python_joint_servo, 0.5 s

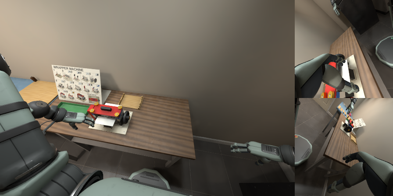R joints 117 105 82 117 84 -30 -136, 299 -392 189, 0 0 -100, 42 91 0, 79, tips 13 -7 104, 20 85 106, 5 85 105, -9 34 55. L joints 146 24 -63 120 -61 -36 -100, 299 389 187, 0 1 -100, -42 91 1, 70, tips 13 2 105, 20 -81 106, 6 -80 106, -8 -34 55. Torso joints 814. Base. Camera 130 14 685, 65 12 -75, 18 -98 0
right.servo_j([2.035, 1.836, 1.423, 2.033, 1.467, -0.530, -2.379])
right.gripper.move(0.079)
right.move_thumb(0.013, -0.007, 0.104)
right.move_index(0.020, 0.085, 0.106)
right.move_middle(0.005, 0.085, 0.105)
right.move_ring(-0.009, 0.034, 0.055)
left.servo_j([2.551, 0.420, -1.102, 2.091, -1.073, -0.621, -1.751])
left.gripper.move(0.070)
left.move_thumb(0.013, 0.002, 0.105)
left.move_index(0.020, -0.081, 0.106)
left.move_middle(0.006, -0.080, 0.106)
left.move_ring(-0.008, -0.034, 0.055)
torso.move(0.814)
base.move(0.000, 0.000, 0.000)

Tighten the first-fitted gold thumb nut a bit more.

finish()
